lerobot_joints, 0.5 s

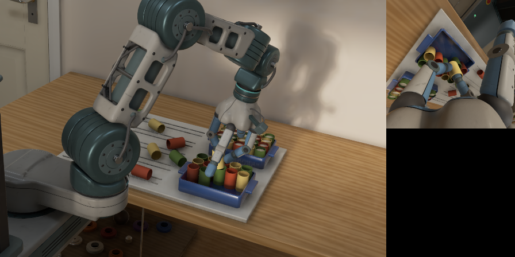R joints 89 -57 24 97 -17 65 -106, 408 -312 118, -4 17 -99, 1 99 17, 0, tips 0 -7 157, 120 0 142, 0 12 157, -120 0 142. Torso joints 536. Base. Camera -736 -620 764, 85 29 -44, 37 -93 9
{"j1.pos": 88.7, "j2.pos": -57.5, "j3.pos": 24.1, "j4.pos": 97.2, "j5.pos": -17.0, "j6.pos": 64.6, "j7.pos": -106.1, "grip.pos": 0, "thumb_x.pos": 0.0, "thumb_y.pos": -7.2, "thumb_z.pos": 157.0, "index_x.pos": 119.7, "index_y.pos": 0.0, "index_z.pos": 142.1, "middle_x.pos": 0.0, "middle_y.pos": 11.5, "middle_z.pos": 157.1, "ring_x.pos": -119.7, "ring_y.pos": 0.0, "ring_z.pos": 142.1, "t1.pos": 536.0, "forward.pos": 0.0, "left.pos": 0.0, "turn_left.pos": 0.0}

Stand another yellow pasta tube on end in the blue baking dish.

{"j1.pos": 88.9, "j2.pos": -56.6, "j3.pos": 24.8, "j4.pos": 96.9, "j5.pos": -17.6, "j6.pos": 64.5, "j7.pos": -106.1, "grip.pos": 0, "thumb_x.pos": 0.0, "thumb_y.pos": -6.2, "thumb_z.pos": 157.0, "index_x.pos": 119.8, "index_y.pos": 0.0, "index_z.pos": 142.3, "middle_x.pos": 0.0, "middle_y.pos": 7.5, "middle_z.pos": 155.1, "ring_x.pos": -119.8, "ring_y.pos": 0.0, "ring_z.pos": 142.3, "t1.pos": 536.0, "forward.pos": 0.0, "left.pos": 0.0, "turn_left.pos": 0.0}
